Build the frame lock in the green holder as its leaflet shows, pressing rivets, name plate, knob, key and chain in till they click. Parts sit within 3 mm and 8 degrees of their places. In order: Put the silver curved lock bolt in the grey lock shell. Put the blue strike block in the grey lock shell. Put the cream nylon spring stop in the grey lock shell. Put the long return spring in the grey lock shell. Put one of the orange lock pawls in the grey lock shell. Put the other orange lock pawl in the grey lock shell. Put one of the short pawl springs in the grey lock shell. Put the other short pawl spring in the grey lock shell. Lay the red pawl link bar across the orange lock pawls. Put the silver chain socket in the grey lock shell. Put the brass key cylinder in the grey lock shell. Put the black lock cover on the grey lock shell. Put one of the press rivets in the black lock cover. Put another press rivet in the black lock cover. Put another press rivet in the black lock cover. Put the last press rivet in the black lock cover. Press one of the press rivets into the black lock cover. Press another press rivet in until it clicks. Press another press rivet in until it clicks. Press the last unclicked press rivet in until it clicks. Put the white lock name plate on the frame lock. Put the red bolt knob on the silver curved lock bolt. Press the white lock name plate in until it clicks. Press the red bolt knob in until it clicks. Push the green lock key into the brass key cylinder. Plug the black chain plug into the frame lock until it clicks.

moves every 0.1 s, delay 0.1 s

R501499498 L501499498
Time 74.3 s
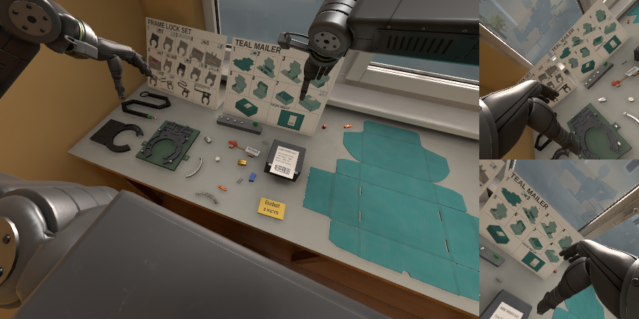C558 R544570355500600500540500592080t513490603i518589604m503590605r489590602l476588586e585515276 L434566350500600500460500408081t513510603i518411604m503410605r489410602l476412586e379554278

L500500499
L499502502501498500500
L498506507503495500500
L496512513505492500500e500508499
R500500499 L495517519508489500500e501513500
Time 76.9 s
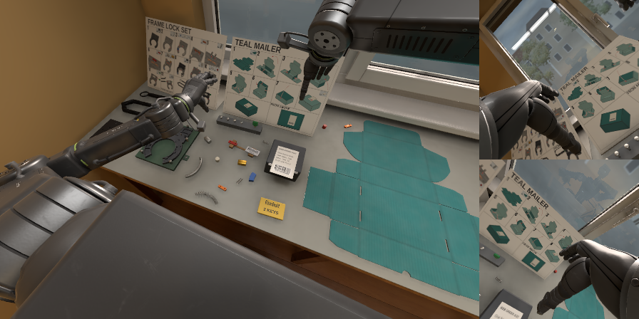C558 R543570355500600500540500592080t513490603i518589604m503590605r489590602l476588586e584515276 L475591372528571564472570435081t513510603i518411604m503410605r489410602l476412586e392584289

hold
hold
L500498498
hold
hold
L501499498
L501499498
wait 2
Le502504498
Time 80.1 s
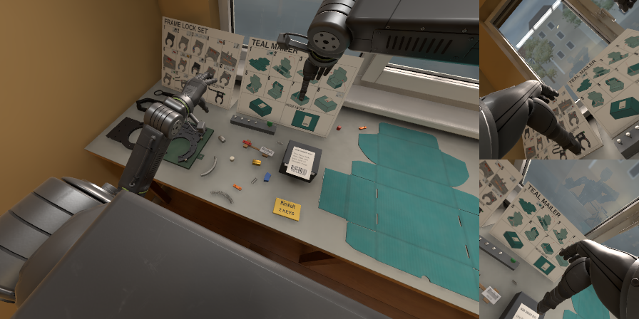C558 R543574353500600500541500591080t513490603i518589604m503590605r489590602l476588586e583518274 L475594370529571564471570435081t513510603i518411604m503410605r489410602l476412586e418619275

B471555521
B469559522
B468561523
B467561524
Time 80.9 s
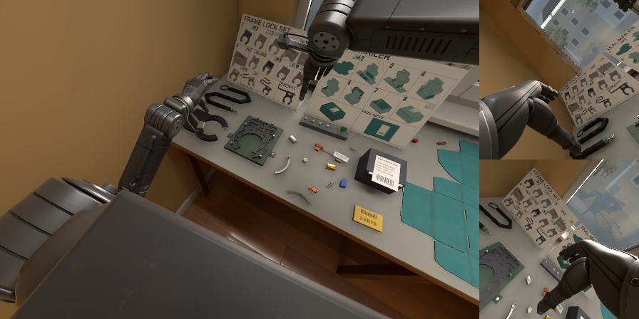C558 R540570356500600500540500591080t513490603i518589604m503590605r489590602l476588586e581514278 L472590373529571564472570435081t513510603i518411604m503410605r489410602l476412586e416615278

B477545517
B480538515
B484530512
B489522508
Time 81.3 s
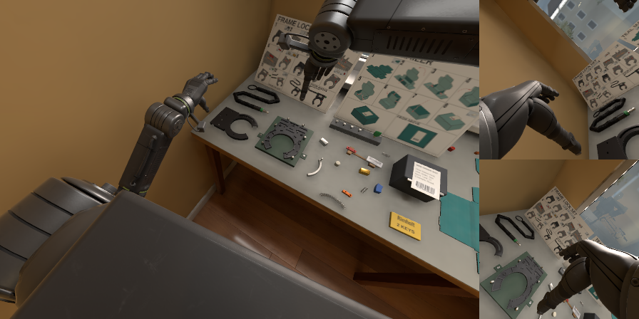C557 R542570354500600500540500592080t513490603i518589604m503590605r489590602l476588586e584514276 L474590371528571565473570435081t513510603i518411604m503410605r489410602l476412586e419615275

B494514505
hold
hold
hold
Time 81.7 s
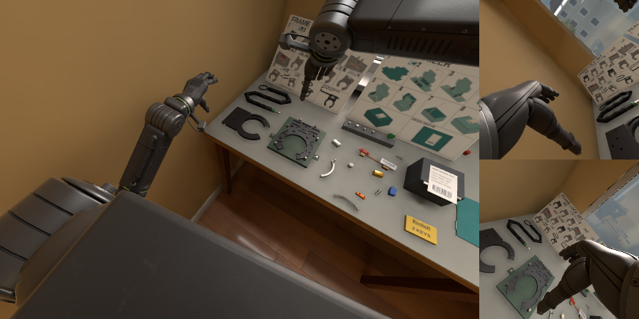C557 R545568353500600500539500592080t513490603i518589604m503590605r489590602l476588586e588512275 L477588369527571565473570434081t513510603i518411604m503410605r489410602l476412586e423613272

hold
hold
hold
hold
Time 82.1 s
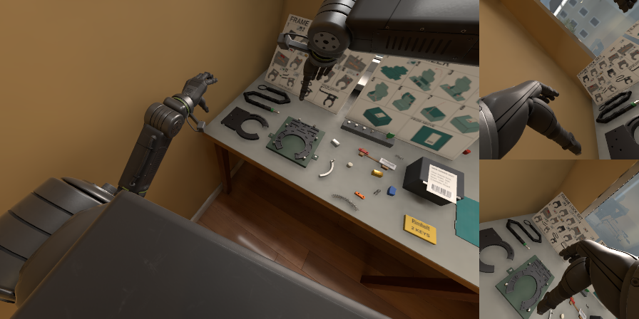C558 R540575352500600500541500591080t513490603i518589604m503590605r489590602l476588586e579519273 L472595370529571564471570435081t513510603i518411604m503410605r489410602l476412586e415620275

hold
hold
hold
hold
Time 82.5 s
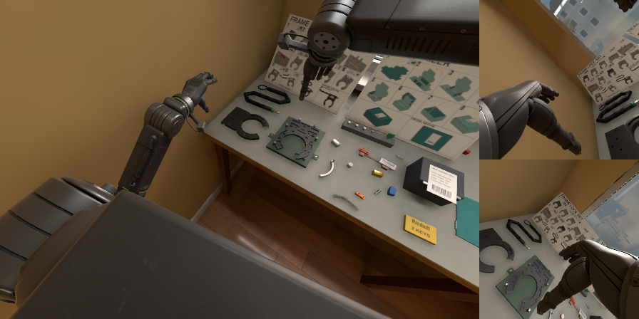C557 R544571353500600500541500591080t513490603i518589604m503590605r489590602l476588586e584516275 L476592371529571564472570435081t513510603i518411604m503410605r489410602l476412586e419616275

hold
Rr500497501
Ri501500500m501500500r500480500l501490505
Ri502500500r501451484l504464503
Rm502500500r502449462l506447484
Rr502467457l505457462
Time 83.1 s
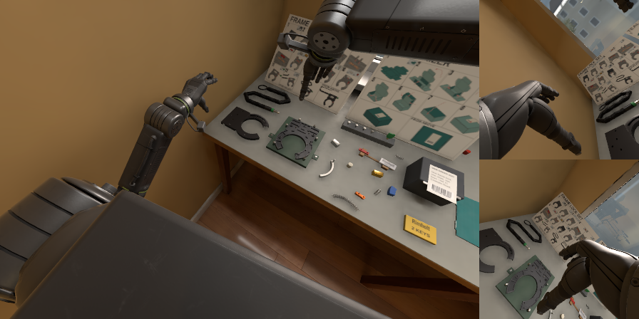C557 R544571353500600500541500591080t513490603i519589604m504590605r490566601l478575591e584516275 L476592371529571564472570435081t513510603i518411604m503410605r489410602l476412586e419616275

Rl502481463
Rl500498478
Rl500500495
R503499498500499500500t500503501i500493501m500496500r500501497l500500497
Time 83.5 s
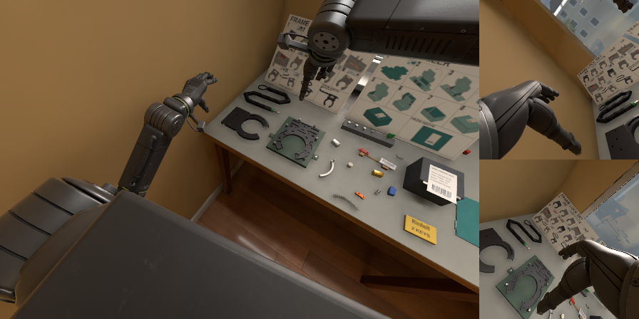C557 R544571353500600500541500591080t513489603i520589604m505590605r491533559l482532553e584516275 L476592371529571564472570435081t513510603i518411604m503410605r489410602l476412586e419616275

R508496495500496500500t500509501i500488501m500491500
R515496491500492500500t500511501i500486501m500488500
R522502488500488500500t500512500i500488500m500488500r500500499
R525513487500484500500t500511500i500489500m500488500
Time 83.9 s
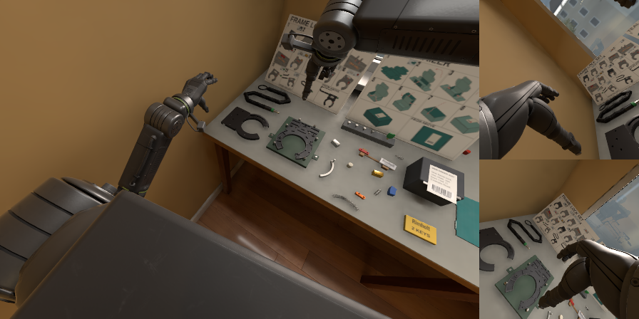C557 R546571352500600500537500593069t513497605i520577606m505581605r492534556l482532550e587516273 L476592371529571564472570435081t513510603i518411604m503410605r489410602l476412586e420616275

R527526487500481500500t500512500i500489500m500488500
R527536487500479501500t500514500i500489500m500488500e534522482
R526541487500478501500t500512500m500488500
R526544486500478501500t500510500i500494500m500495500
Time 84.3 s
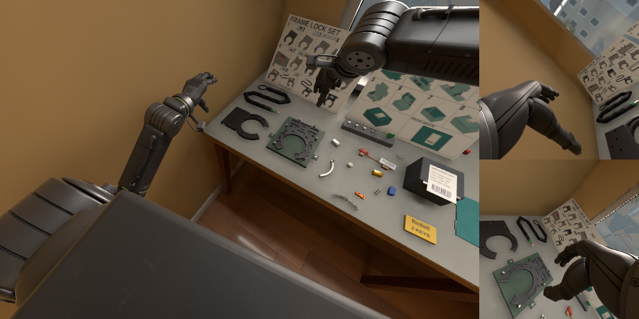C557 R554578349501600500517500598041t513511605i520564606m505567605r492534556l482532550e598521267 L476592371529571564472570435081t513510603i518411604m503410605r489410602l476412586e419616275

R525544486500478500500t500503500m500495500
R526545486500478500500t500503500m500497500
R525544487501478500500t500505499i500496499m500495499r500500499
R526544487501478500500t500501500i500499500m500499500r500500499e518527485
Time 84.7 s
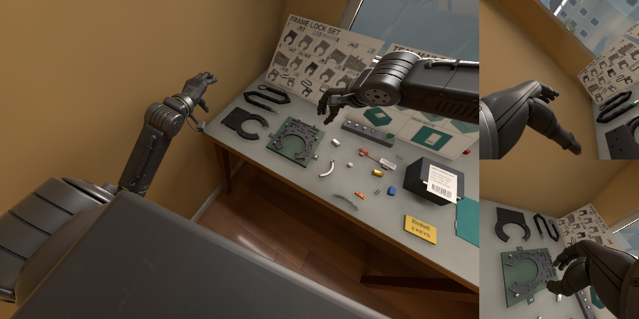C557 R563592344500600500491500600026t513520605i520558606m505559605r492534556l482532550e607530261 L476592371529571564472570435081t513510603i518411604m503410605r489410602l476412586e419616276

R526544487500479500500t500501500r501500500e515527487
R526544487500479500500t500499500r500500501e513529488
R525545487500478500500e511531489
R525545487501478500500
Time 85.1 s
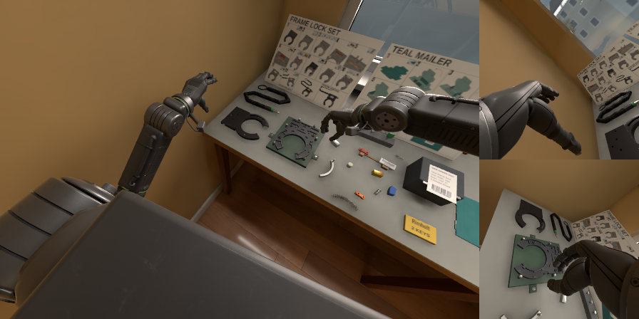C557 R571608340500600500467500594023t513522604i520557606m505557605r492534555l482532550e613540256 L476592371529571564472570435081t513510603i518411604m503410605r489410602l476412586e419616275

R525545487501478500500
R525543487500478500500
R524540488500480500500
R522535489500482500500
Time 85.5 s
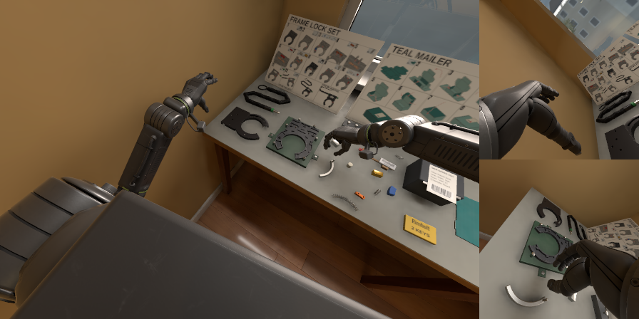C557 R580623336500600500444500583023t513522604i520557606m505558605r492534556l482532550e616552253 L476592371529571564472570435081t513510603i518411604m503410605r489410602l476412586e419616275

R519528490501485500500
R515522491501487500500
R511516493501491500500
R507511495500494500500
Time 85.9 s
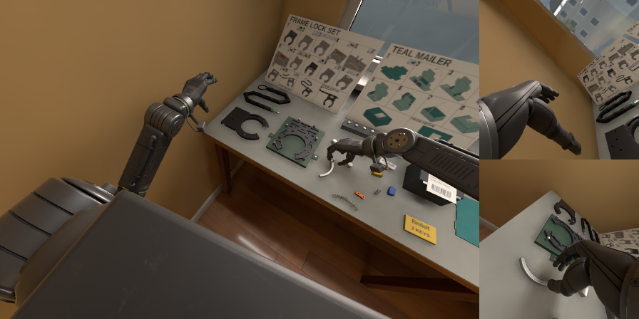C558 R582637332500600500430500571023t513522604i520557606m505558605r492534556l482532550e611566249 L472595370529571564471570435081t513510603i518411604m503410605r489410602l476412586e415620275

hold
hold
hold
R500499499
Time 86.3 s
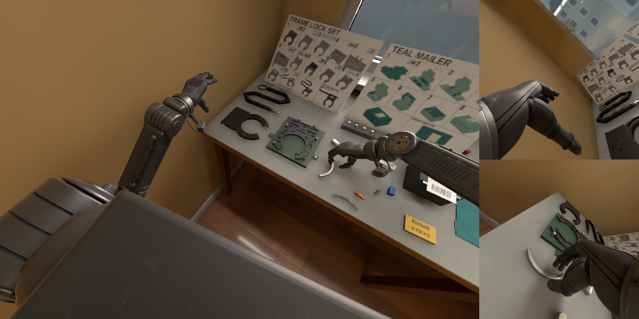C557 R590642330499600500425500566023t513522604i520557606m505558605r492534556l482532550e618570249 L478597368528571564472570435081t513510603i518411604m503410605r489410602l476412586e422621273

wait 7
R496501495
R492504492
R489509489500501499500
R488512489e501500498
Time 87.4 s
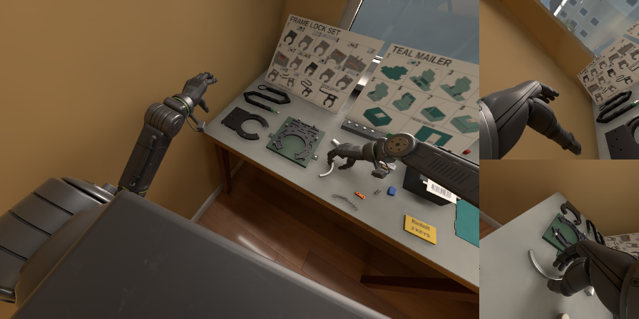C558 R583641329500600500426500567023t513522604i520557606m505558605r492534556l482532550e611569248 L472595370529571564471570435081t513510603i518411604m503410605r489410602l476412586e415620275

R491512492e500500499
R495509496
R498505498
hold
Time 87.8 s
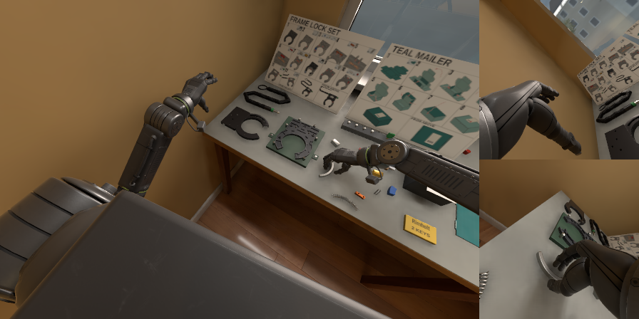C557 R584641329500600500426500568023t513522604i520557606m505558605r492534556l482532550e616565249 L476592371529571564472570435081t513510603i518411604m503410605r489410602l476412586e419616276

R500501499
hold
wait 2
Rt500504500i500494500m500495500
hold
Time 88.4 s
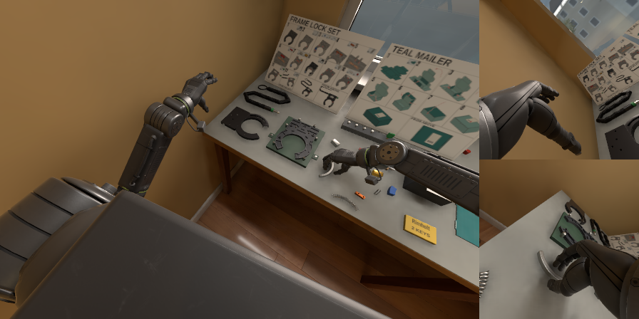C557 R584642329500600500426500567023t513522604i520557606m505558605r492534556l482532550e616566249 L476592371529571564472570435081t513510603i518411604m503410605r489410602l476412586e419616276

Rt500504501i500494500m500495500
Rt500504501i500493500m500494500
Rt500504500i500494500m500495500
Rt500506500i500493500m500494500
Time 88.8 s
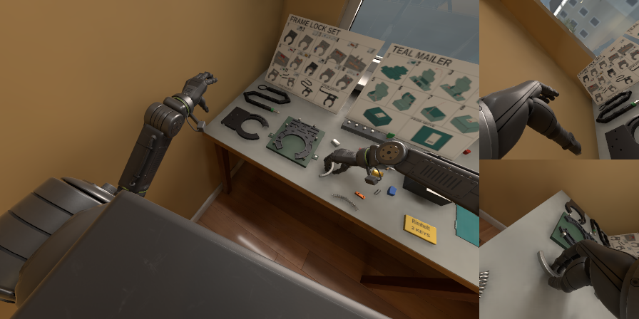C557 R584642329500600500426500567010t513526605i520549606m505550606r492534556l482532550e616566249 L476592371529571564472570435081t513510603i518411604m503410605r489410602l476412586e419616276

Ri500498499m500494499
Rt500502500i500499499m500494500
Rt500507498i499493498m500498499r500500499
Rt501514495i499493497m499496497r500500498l501501499
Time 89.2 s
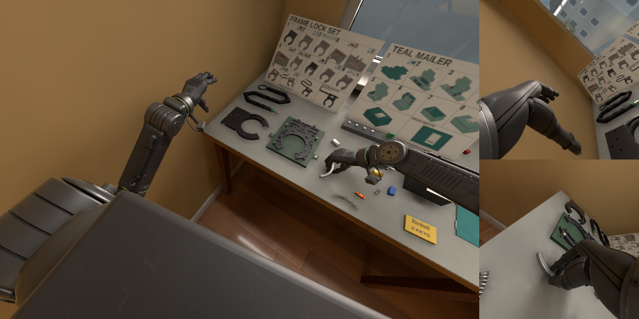C557 R584642329500600500426500567006t513527606i520545606m506546606r492534556l482532550e616566249 L476592371529571564472570435081t513510603i518411604m503410605r489410602l476412586e419616276

Rt502520493i498491497m499495496r500500497l501501498
Rt502520493
Rt503518494i498492497m500494497r500500498l501500498
Rr500500498l500500498
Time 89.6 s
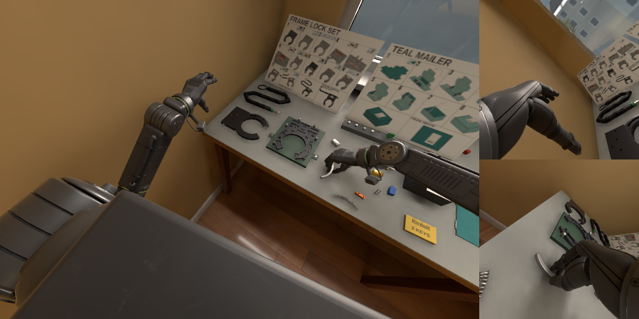C557 R584642329500600500426500567005t512528605i520544606m505546605r492534553l482533548e616566249 L476592371529571564472570435081t513510603i518411604m503410605r489410602l476412586e419616276

hold
Ri498493497r500500498l500500498
hold
Rt504519493r500500498l500501498
R500498499
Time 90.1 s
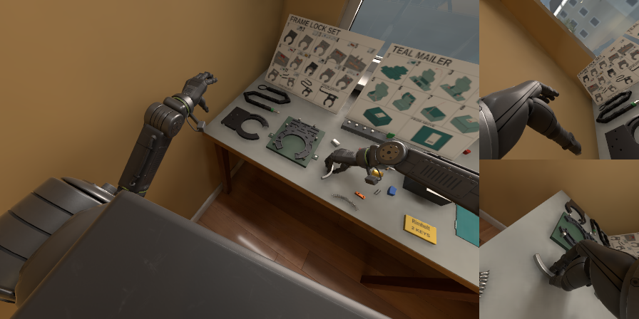C557 R584642329500600500426500567004t511528605i521543606m506546605r492534551l482533545e616566249 L476592371529571564472570435081t513510603i518411604m503410605r489410602l476412586e419616276

R499493499t505519493r500500498l500501498
R499487500
R496476504
R491468509r500501499l500501499
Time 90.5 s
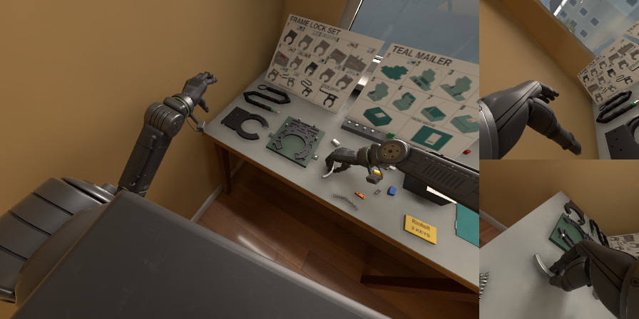C558 R580643327500600500427500568004t512528605i521543606m506546605r492534549l482534543e612568247 L472595370529571564471570435081t513510603i518411604m503410605r489410602l476412586e415620275

R480468521500498500500
R469473533e482490533
R463484540500497500500e474496540
R463494540t505519493r500501499e470501541
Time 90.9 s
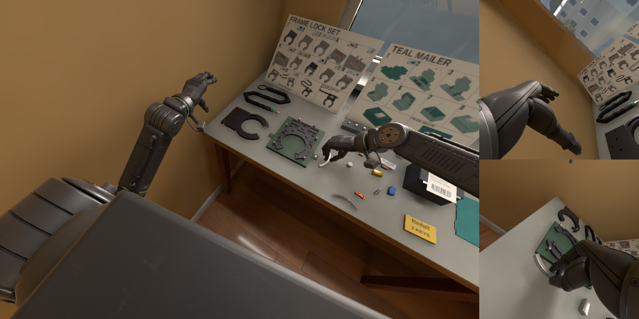C557 R577630337500600500425500566004t512528605i521543606m506546605r492535548l482535543e614561254 L476592371529571564472570435081t513510603i518411604m503410605r489410602l476412586e419616276

R468504534501498500500e470508536
R475509527
R482510518501499500500
R488508511
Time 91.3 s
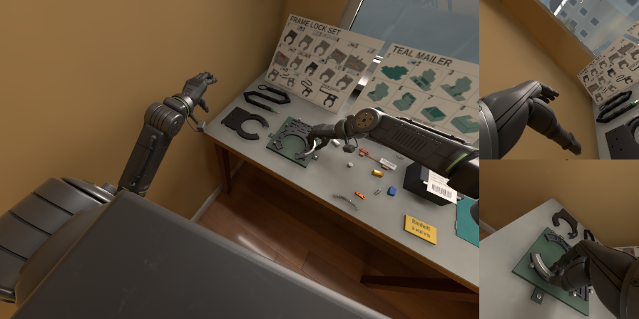C558 R564634347500600500424500565004t512528605i521543606m506546605r492535547l482535542e600565265 L472595370529571564471570435081t513510603i518411604m503410605r489410602l476412586e415620275

R493505506
hold
hold
hold
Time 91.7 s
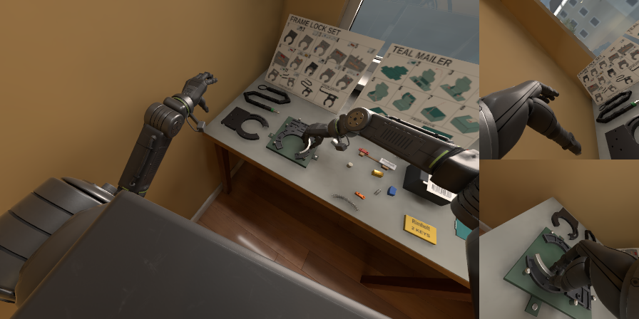C558 R561636349500600500424500565004t512528605i521543606m506546605r492535547l482535542e597568268 L472595370529571564471570435081t513510603i518411604m503410605r489410602l476412586e415620275

Rt506519493m499493496r499501500
hold
hold
R501499498500501500500
R501499498500502500500
